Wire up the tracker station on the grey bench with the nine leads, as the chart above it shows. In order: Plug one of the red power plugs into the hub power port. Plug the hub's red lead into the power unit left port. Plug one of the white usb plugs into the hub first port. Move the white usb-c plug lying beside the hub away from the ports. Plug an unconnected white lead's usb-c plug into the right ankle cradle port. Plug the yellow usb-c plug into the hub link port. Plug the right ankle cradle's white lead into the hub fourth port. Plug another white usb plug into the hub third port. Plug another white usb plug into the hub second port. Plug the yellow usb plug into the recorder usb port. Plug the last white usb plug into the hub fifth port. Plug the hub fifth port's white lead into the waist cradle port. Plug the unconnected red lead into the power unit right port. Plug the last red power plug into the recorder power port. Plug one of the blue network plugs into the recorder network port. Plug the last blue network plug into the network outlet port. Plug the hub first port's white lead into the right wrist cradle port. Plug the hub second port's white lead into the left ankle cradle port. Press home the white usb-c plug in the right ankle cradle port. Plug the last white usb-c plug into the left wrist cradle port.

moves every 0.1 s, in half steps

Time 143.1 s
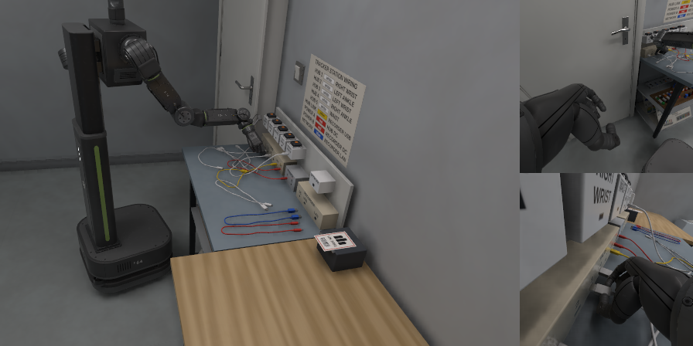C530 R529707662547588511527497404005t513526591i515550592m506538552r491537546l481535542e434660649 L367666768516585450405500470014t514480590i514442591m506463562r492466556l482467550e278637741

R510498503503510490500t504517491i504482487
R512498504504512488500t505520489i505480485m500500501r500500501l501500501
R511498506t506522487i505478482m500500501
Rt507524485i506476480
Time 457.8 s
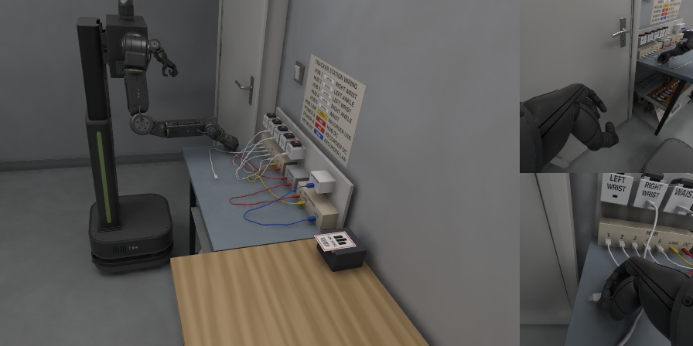C530 R490710674503585552600500495000t515533587i517543588m506536559r492534553l483533548e395667626 L392666794503585447400500495010t514477590i514444591m505464562r491466556l482467550e298635791

Rt501506498m500500497r500500498l501500498
Rt499500503i499500504m500500504r500500503l500500502
Rt499501503m500500505
Rt500503502
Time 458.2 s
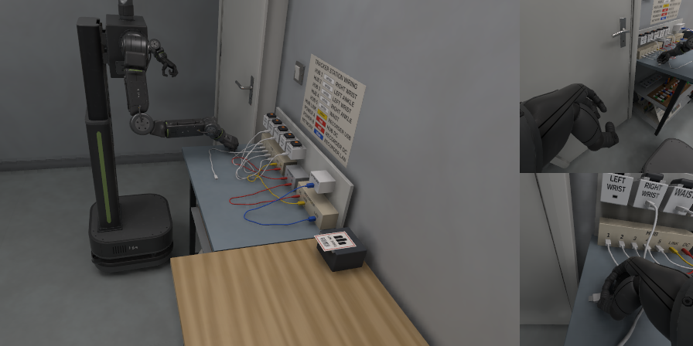C530 R490709674503585552600500494000t515533590i516543592m505536562r492534555l483533550e395667626 L392666794503585447400500495010t514477590i514444591m505464562r491466556l482467550e298635791

Rt500504501
R500500500t501504498i501495497r500500499
Rt501507495i502492494m500500497r500500497l500500498
Rt500502498i501496498
R500500497m500500497r500500497l500500498
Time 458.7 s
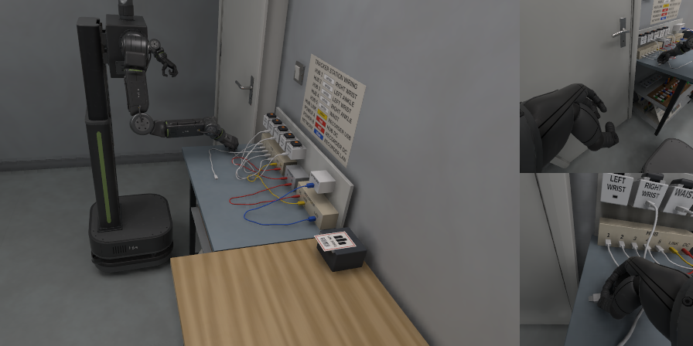C530 R490709674503585552600500494000t515534590i516542591m506536560r492534553l482533548e395667626 L392666794503585447400500495010t514477590i514444591m505464562r491466556l482467550e298635791

Rt500501499i501498499m500500497l500500498
Rr500501498l500501498
hold
hold
R500498497498492499500i500499499
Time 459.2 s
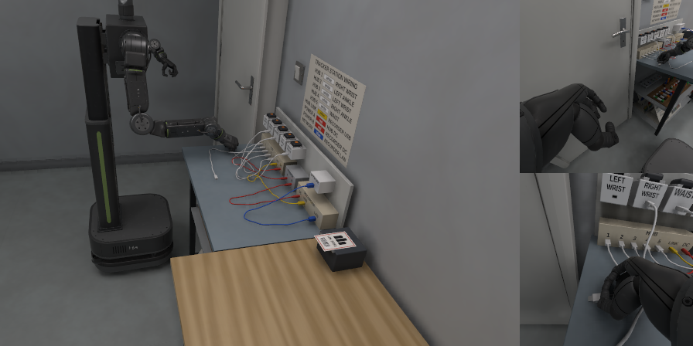C530 R490709674503585552600500494000t515533590i517542591m506536557r492534551l482534546e395667626 L392666794503585447400500495010t514477590i514444591m505464562r491466556l482467550e298635791

R502498497497482500500t500497500i499504500m500500502r500500502l500500501
R504496495497466500500t499491501i498511501m500500504r500499504l500499503
R506494495497454500500t499488501i498515500m500500505l500499503
R508494493500444500500t500490501i498512500
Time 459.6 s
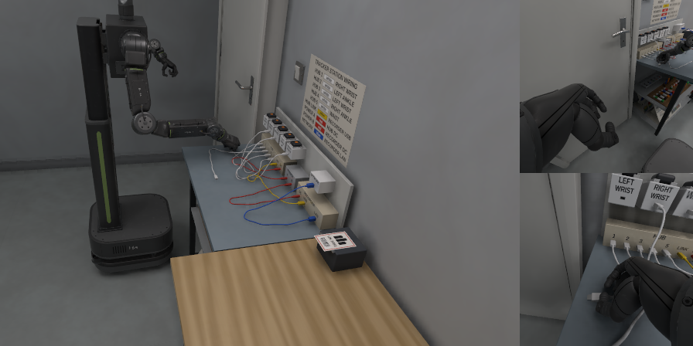C530 R490709673496586550600500508006t514526591i515552592m506536561r492534554l482533549e400664620 L392666794503585447400500495010t514477590i514444591m505464562r491466556l482467550e298635791

R506492492500442500500t500494500i499506500r500500501l500500502
R506492492500450500500t500498499i499501500r500500501
R505492494498462499500
R504492495500476500500t500501500
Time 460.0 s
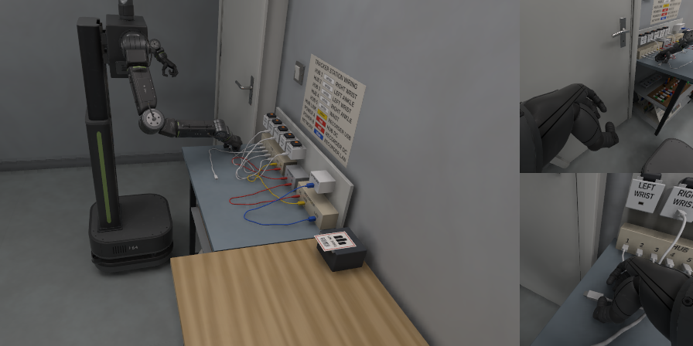C530 R491709673483587547594500533014t514520590i514558592m506536562r492533555l482533550e409658615 L392666794503585447400500495010t514477590i514444591m505464562r491466556l482467550e298635791

hold
hold
R498498499
hold
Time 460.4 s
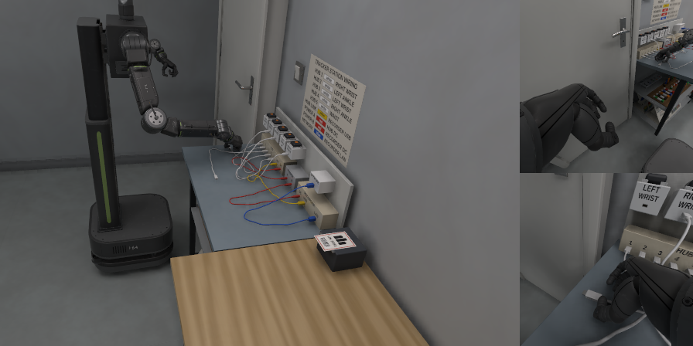C530 R491708672480587546592500540013t514521591i514558592m506536562r492533555l482533550e411658615 L392666794503585447400500495010t514477590i514444591m505464562r491466556l482467550e298635791

hold
R488500503
R481502506501500498500
R477512508
R478520506
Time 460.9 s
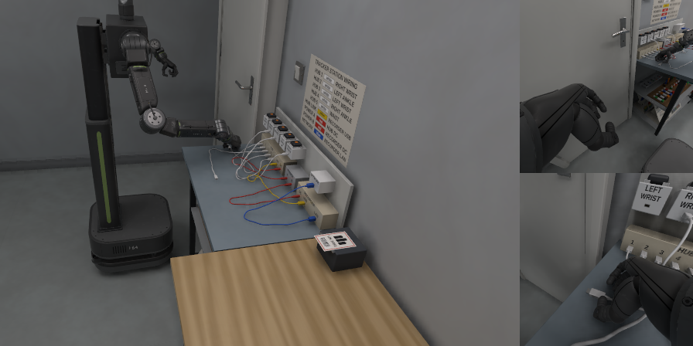C530 R489708673480587546592500540013t514521591i514558592m506536562r492533555l482533550e410658614 L392666794503585447400500495010t514477590i514444591m505464562r491466556l482467550e298635791

R485522504
R492518501500498500500
hold
hold
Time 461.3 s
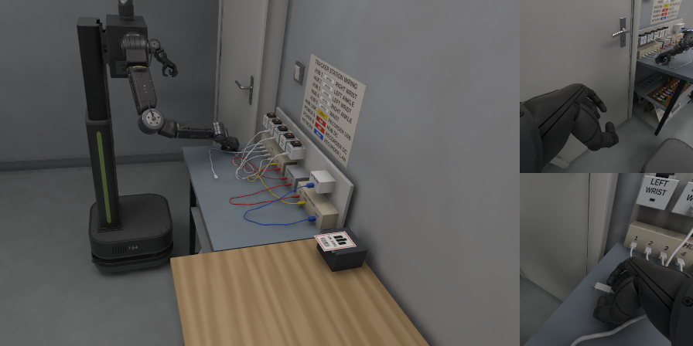C530 R487711673480586546591500541013t514521590i514558591m506536562r492533555l482533550e409659615 L392666794503585447400500495010t514477590i514444591m505464562r491466556l482467550e298635791

hold
Rt500502500i500497500
Rt500504500i501495500
hold
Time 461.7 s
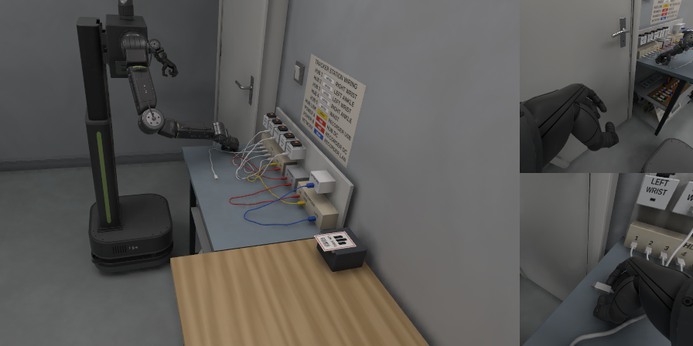C530 R487711673480587546591500541011t515522590i515555591m506536562r492533555l482533550e409659615 L392666794503585447400500495010t514477590i514444591m505464562r491466556l482467550e298635791

Rt500504500i501495500
Ri500495500
Ri500495500
Rt499502500i500495500
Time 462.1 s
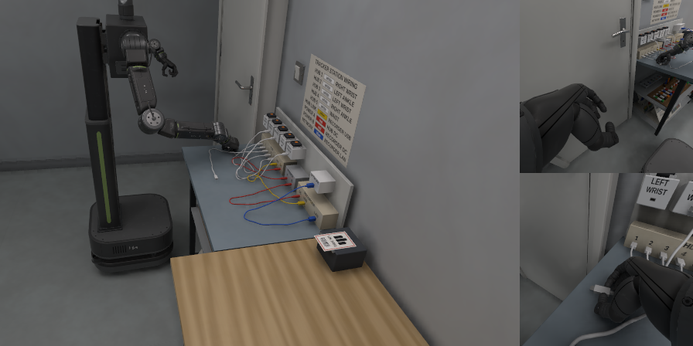C530 R487711673480587546591500541004t515526590i515549592m506536562r492533555l482533550e409659615 L392666794503585447400500495010t514477590i514444591m505464562r491466556l482467550e298635791

Rt499500499i500498499
Rt500505498i501494497m500500498r500501499l501500498
Rt501510495i502491494m500500497r500500497
Rt501512495i502489494l501500498
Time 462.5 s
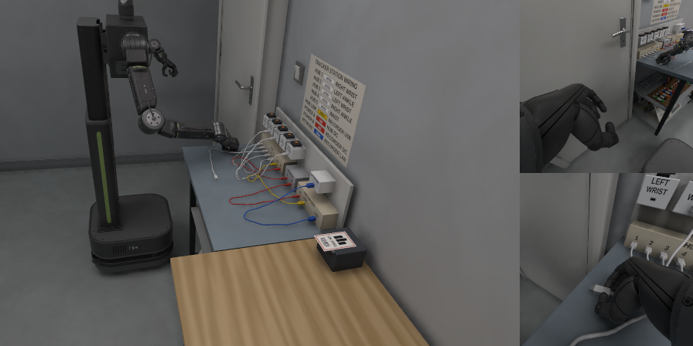C530 R487712673480587546591500541003t515526590i516548591m506536560r492534553l482533549e409659615 L392666794503585447400500495010t514477590i514444591m505464562r491466556l482467550e298635791

Rm500500497r500500498l501500498
Rt500508497i501492496r500500498l500500498
Rt500509496i499492495m500500497r500500498l500500498
Rt499505498i498495497r500500498l500500498
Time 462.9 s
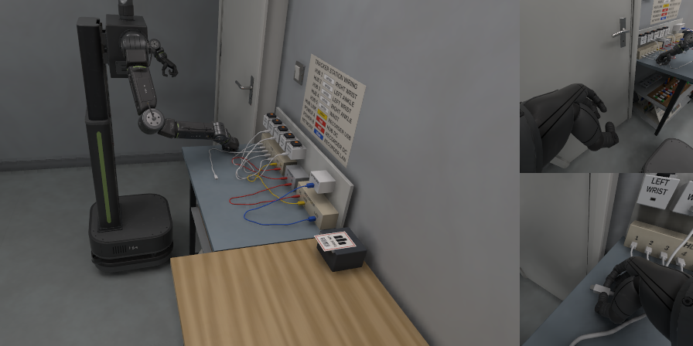C530 R487712673480587546591500541003t515527590i516548591m506536557r492534551l482533546e409659615 L392666794503585447400500495010t514477590i514444591m505464562r491466556l482467550e298635791

Rt500507497i500493496m500500497r500500498
Rt501508497i502492496r500500498l500500498
Rt500511495i502489494m500500498l500501498
R500496500500502500500t501518491i503484489m500501499r499501499l500501499
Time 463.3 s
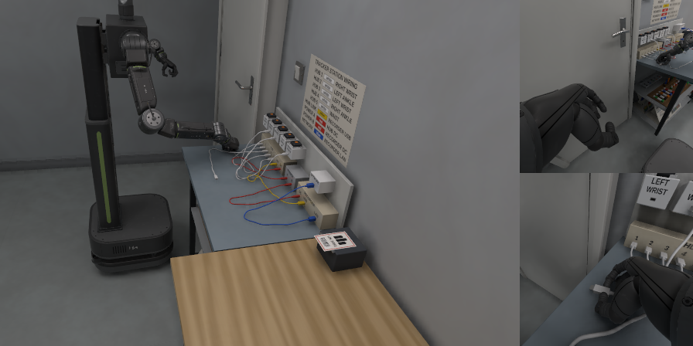C530 R487712673480587546591500541003t515527590i518547592m506537554r492533549l482533544e409659615 L392666794503585447400500495010t514477590i514444591m505464562r491466556l482467550e298635791

R499488502500508500500t502522487i503480485m500501499
R502468504500522500500t502520488i502482486m500501499r500501499l500501499
R505448506500540500500t502517491i503484489m500501498r500501498
R520430507500564500500t501512494i502488492e455528526
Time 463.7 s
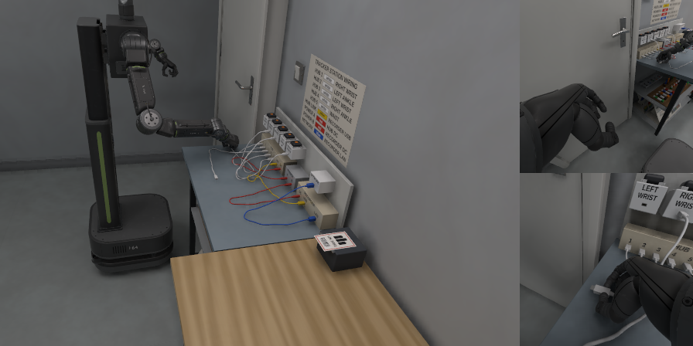C530 R488707674485587548596500529003t514527591i515548592m506538552r492535547l482535543e407659614 L392666794503585447400500495010t514477590i514444591m505464562r491466556l482467550e298635791

R536422502501588498500t502514493i503486491r500501499l500501499
R548428476501604498500t502516491i504485489
R550440447501612498500t502518490i504483488m500500501r500501500
R543456422501606498500t502520488i504481486
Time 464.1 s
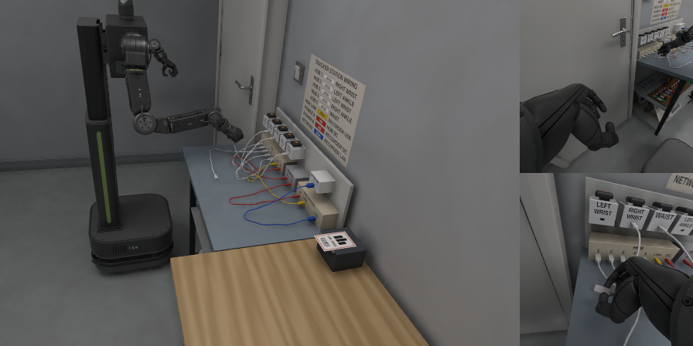C530 R496696671511586549598500478003t514527591i515548592m506538552r492536547l482536542e399666624 L392666794503585447400500495010t514477590i514444591m505464562r491466556l482467550e298635791

R533468410500596497500t503522486i505479484
R522478404498584499500t503523485i505479482
R516484402498574499500e495512544
R512488404499564502500e502504514
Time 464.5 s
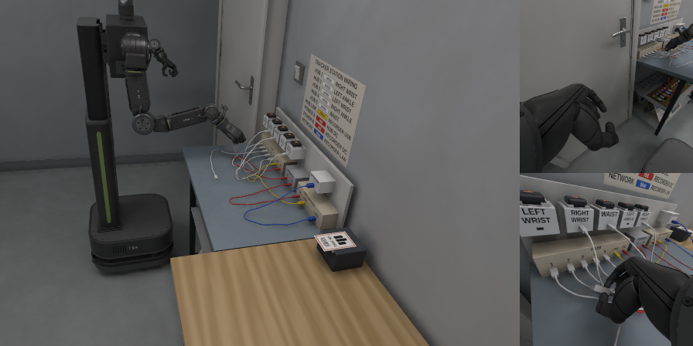C530 R500693656531586540579500439003t514527591i516547592m506538553r492536547l482536542e395670636 L392666794503585447400500495010t514477590i514444591m505464562r491466556l482467550e298635791

R509490404499554502500e507500500
R508492403499548502500e507498498
R506494405500542500500
R505494404498540499500
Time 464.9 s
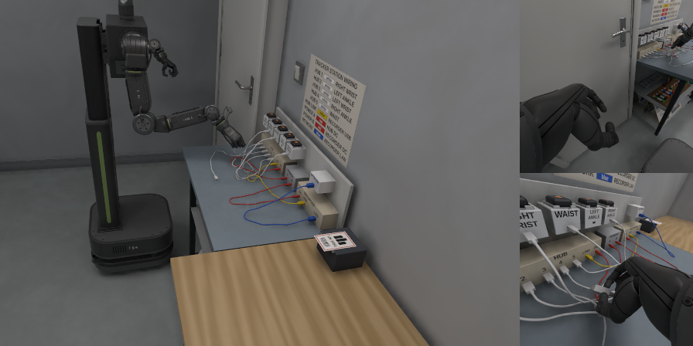C530 R502691642540586531561501421003t514527591i516547592m506538553r492536547l482536542e396670636 L392666794503585447400500495010t514477590i514444591m505464562r491466556l482467550e298635791

R508494403498538499500
R508496403500538500500t502521486i504480484
R512496401500538500500t503523485i505479482e524498511
R514498401500538500500
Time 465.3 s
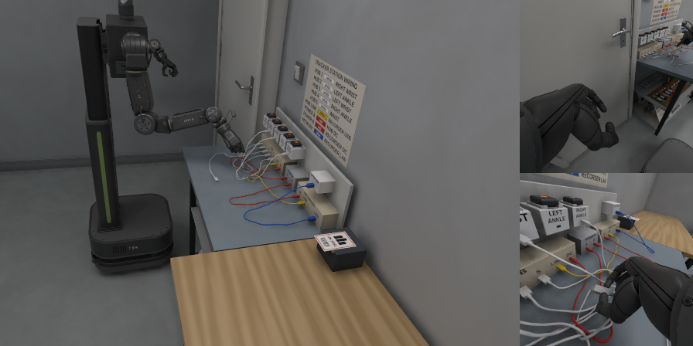C530 R504691626546586523544500410003t514527591i516548592m506538553r492536547l482536542e399670636 L392666794503585447400500495010t514477590i514444591m505464562r491466556l482467550e298635791

R517498400499540502500
R522498401499540502500
R526498399499538502500
R530498397498538499500
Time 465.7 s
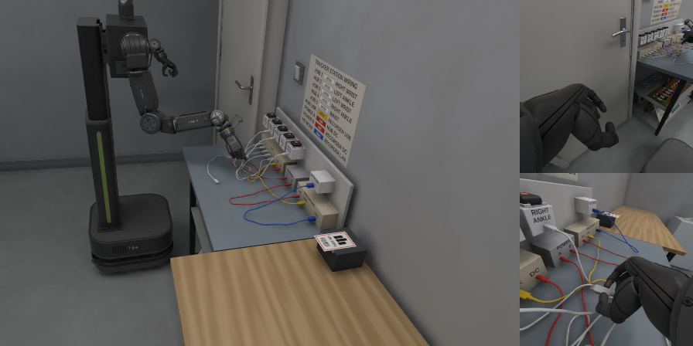C530 R507691613548586514527501404003t514527591i516547592m506538553r492536547l482536542e405669637 L392666794503585447400500495010t514477590i514444591m505464562r491466556l482467550e298635791

R530496400498534499500
R526496415498530499500
R521496436500522500500
R513498460e525486486
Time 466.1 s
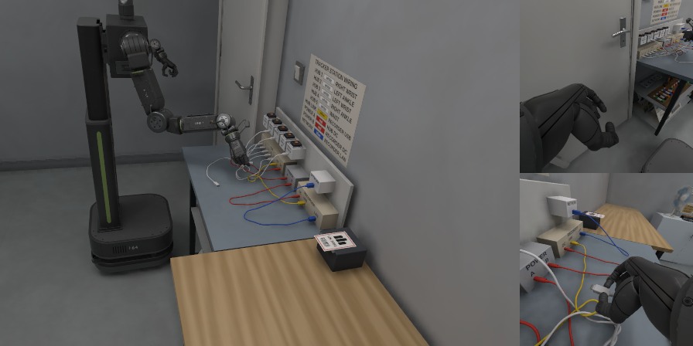C530 R512690599550586506511500401003t515527591i515547592m506538553r492536547l482536542e414665636 L392666794503585447400500495010t514477590i514444591m505464562r491466556l482467550e298635791

R506498479t502521486i505480484
Rt500517490i503483488m500500499r500501499
Rt499512493i502488491
Rt499511494i502488492
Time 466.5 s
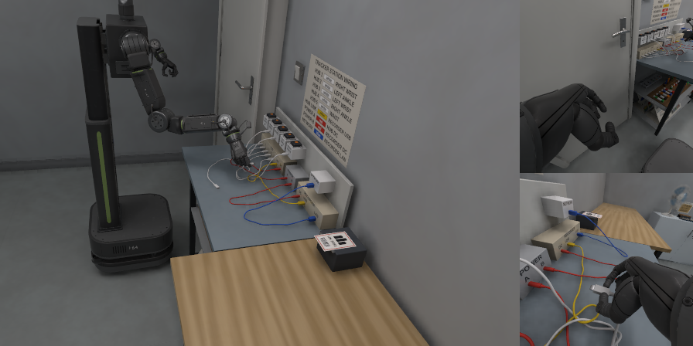C530 R513690596550586505508501400003t514527591i517547592m506538552r492537546l482536542e415664634 L392666794503585447400500495010t514477590i514444591m505464562r491466556l482467550e298635791

hold
Ri500489493
hold
hold
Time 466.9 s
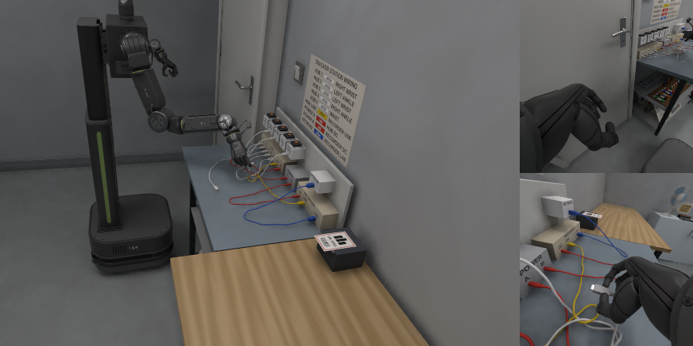C530 R513690596550586505508501400003t513527590i518547592m506538552r492537546l482536542e415664634 L392666794503585447400500495010t514477590i514444591m505464562r491466556l482467550e298635791

hold
hold
hold
hold
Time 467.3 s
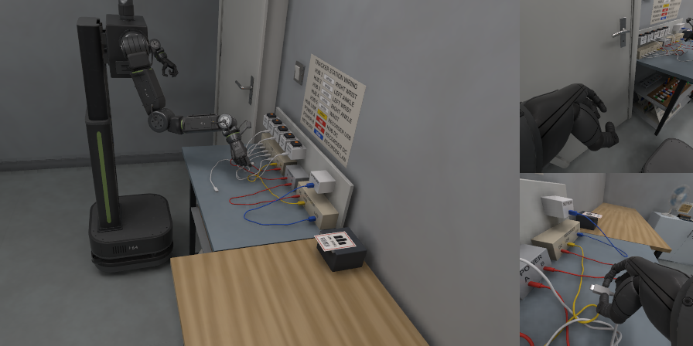C530 R513690596550586505508501400003t513527590i518547592m506538552r492537546l482536542e415664634 L392666794503585447400500495010t514477590i514444591m505464562r491466556l482467550e298635791

hold
hold
hold
hold
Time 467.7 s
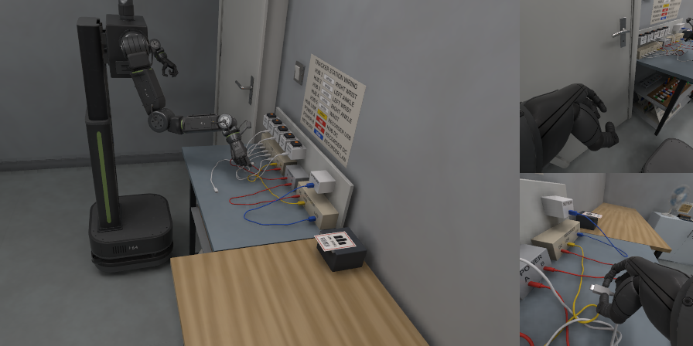C530 R513690596550586505508501400003t513527590i518547592m506538552r492537546l482536542e415664634 L392666794503585447400500495010t514477590i514444591m505464562r491466556l482467550e298635791

Rt501511494m500500501r499500501
hold
hold
hold
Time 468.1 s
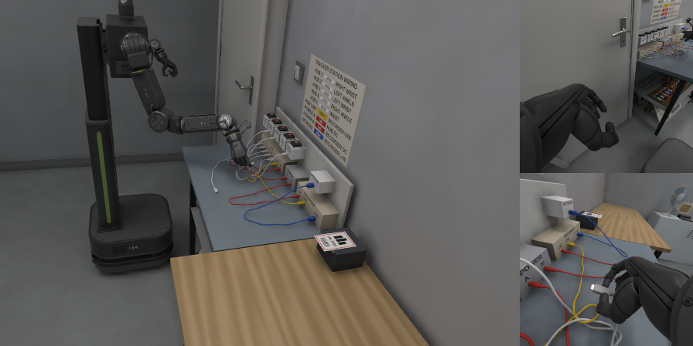C530 R513690596550586505508501400003t514527590i518547592m506538553r491537547l482536542e415664634 L392666794503585447400500495010t514477590i514444591m505464562r491466556l482467550e298635791

hold
hold
hold
hold
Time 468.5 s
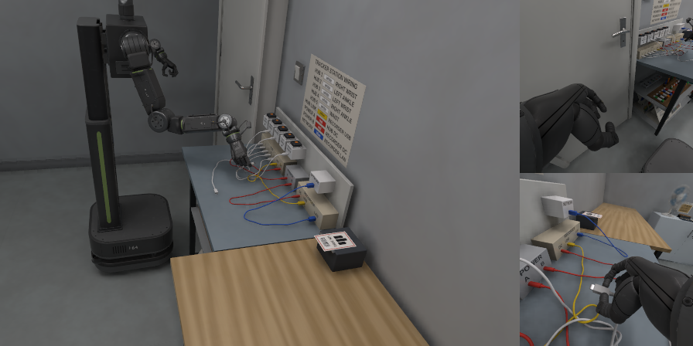C530 R513690596550586505508501400003t514527590i518547592m506538553r491537547l482536542e415664634 L392666794503585447400500495010t514477590i514444591m505464562r491466556l482467550e298635791

Rt502511495
hold
hold
hold
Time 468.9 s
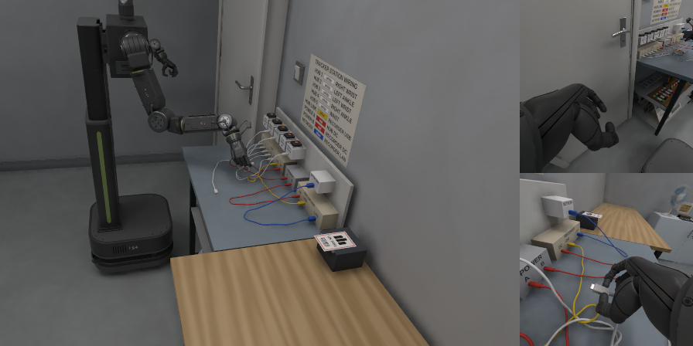C530 R513690596550586505508501400003t514527590i518547592m506538553r491537547l482536542e415664634 L392666794503585447400500495010t514477590i514444591m505464562r491466556l482467550e298635791

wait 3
R504492508500498500500
R512486521499494502500
R524474541499490502500
R534466558499486502500
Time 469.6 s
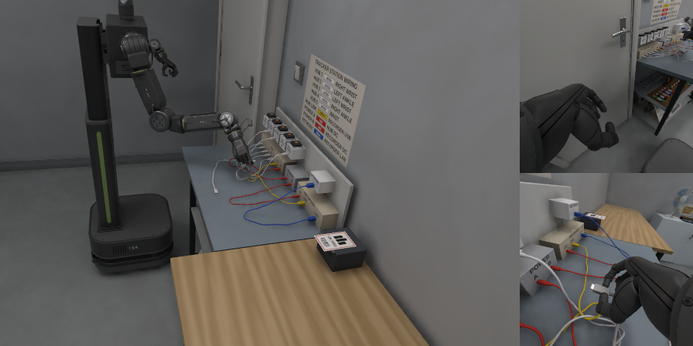C530 R515688600549587506511500401003t514527590i518547592m506538553r491537547l482536542e416664635 L392666794503585447400500495010t514477590i514444591m505464562r491466556l482467550e298635791

R543462570499484502500
R551462576499482504500
R558468576499482504500
R562476574499482504500t503514493i500487492
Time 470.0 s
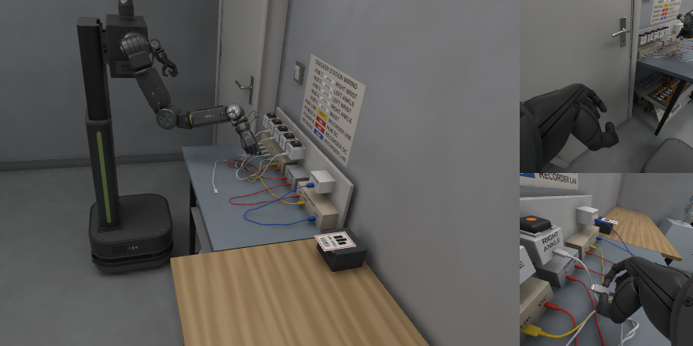C530 R523683612547588509520500402003t514527590i518547592m506538553r491537547l482536542e422662639 L392666794503585447400500495010t514477590i514444591m505464562r491466556l482467550e298635791

R570484570499484504500t503513494i500488493
R574490565499486504500
R572492554499490504500t502515492i503486490
R566496542499492504500t502518490i504484488
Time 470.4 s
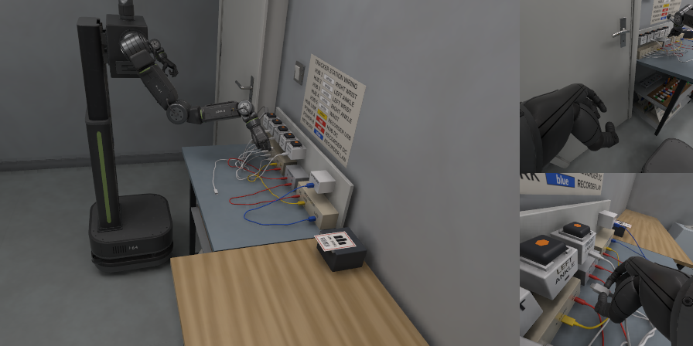C530 R532682621544589512526500404003t516527591i515547592m506538553r491537547l482536542e432657643 L392666794503585447400500495010t514477590i514444591m505464562r491466556l482467550e298635791

R550498527t501520488i504482486
R534498515t502522487i505481485
Rt502523485i505479483
R506498502500500500500t501520488i504482486r500500499
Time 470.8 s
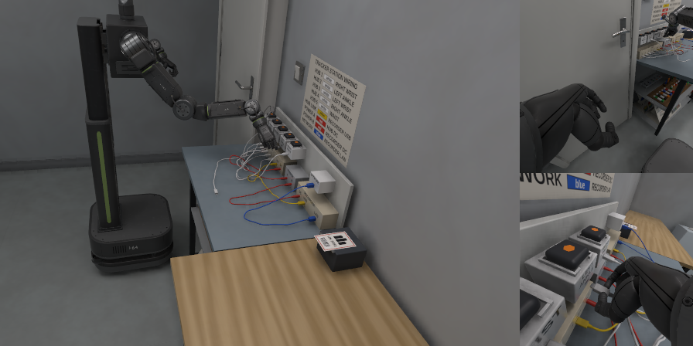C530 R539682624542590512528500404003t516527591i515547592m506538553r491537547l482536542e438652646 L392666794503585447400500495010t514477590i514444591m505464562r491466556l482467550e298635791

Rt500515491i503486490m500500499
R500498500t500512494i502489493
hold
hold
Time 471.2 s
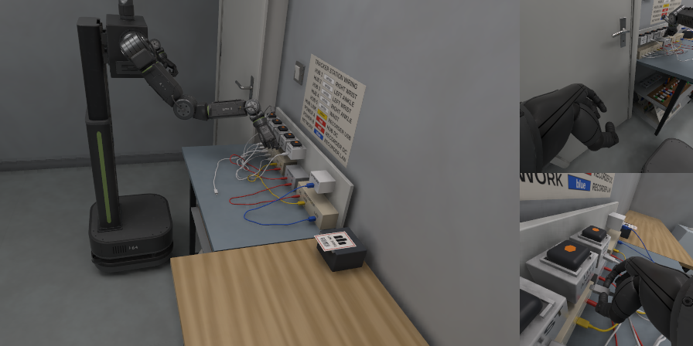C530 R540682625542590512528500404003t515527591i517547592m506538552r491537546l482535542e438651646 L392666794503585447400500495010t514477590i514444591m505464562r491466556l482467550e298635791

hold
R500498497499506504500
R501494498497512508500
R503492500497518510500
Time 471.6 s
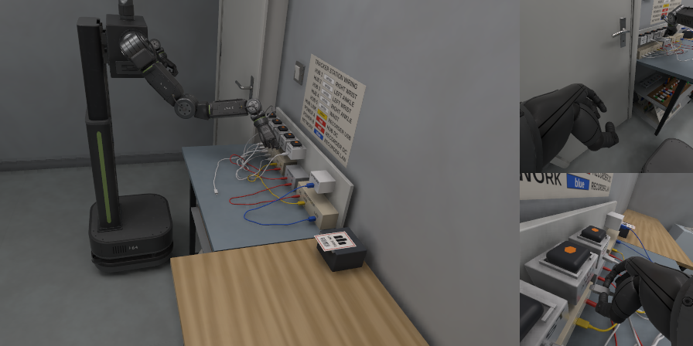C530 R540681624541591510525500403003t515527591i517547592m506538552r491537546l482535542e440650646 L392666794503585447400500495010t514477590i514444591m505464562r491466556l482467550e298635791

R503492500497520510500
R503492500498514509500
R503496500
R503496500
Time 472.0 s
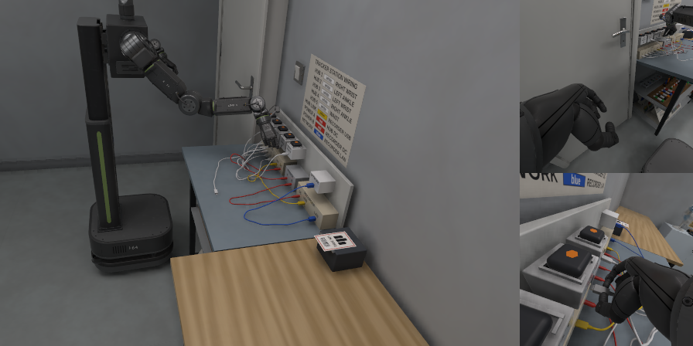C530 R540681624537593507518500402003t515527591i517547592m506538552r491537546l482535542e443647648 L392666794503585447400500495010t514477590i514444591m505464562r491466556l482467550e298635791

R504498501
R504498501
hold
R503500500
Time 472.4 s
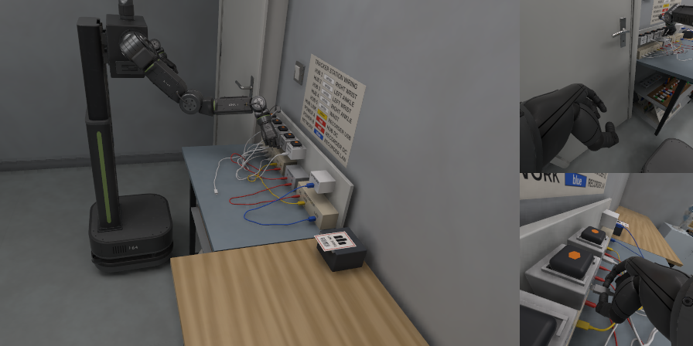C530 R541681625537593506518500402003t514527591i517547592m506538552r491537546l482535542e444646648 L392666794503585447400500495010t514477590i514444591m505464562r491466556l482467550e298635791

Rt501512494i501488492m500500501
hold
R500498500
hold
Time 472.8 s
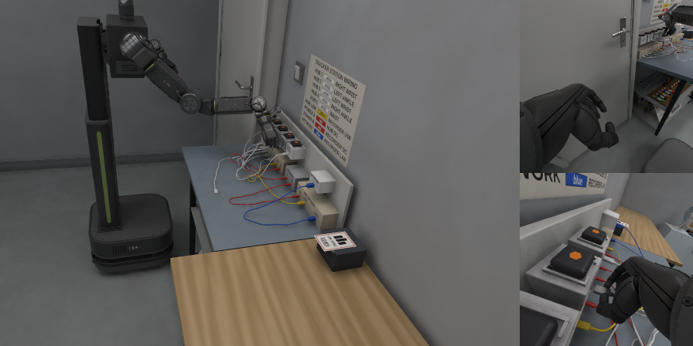C530 R541681625537593506518500402003t513527591i515547592m506538553r491537546l482535542e445645648 L392666794503585447400500495010t514477590i514444591m505464562r491466556l482467550e298635791

Rt503515492i504486490
Rt502511494i502488492
hold
Rt502514493i503487490
